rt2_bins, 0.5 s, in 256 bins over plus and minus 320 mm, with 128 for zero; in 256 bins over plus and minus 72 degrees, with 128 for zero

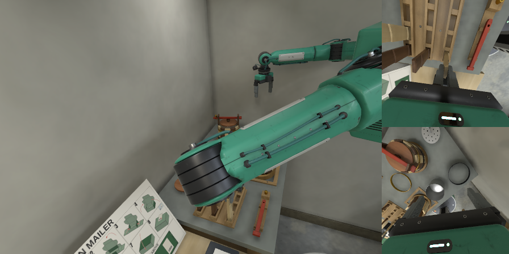R 662 -347 342, 0 -1 -100, -22 -97 1, 110. L 421 325 130, 0 0 -100, -94 -35 0, 10. Base. Camera 26 809 770, 69 -58 -44, -68 -72 -11

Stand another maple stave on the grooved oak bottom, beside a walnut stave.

0 128 128 128 128 128 128 0 131 102 154 128 128 106 255 128 128 128
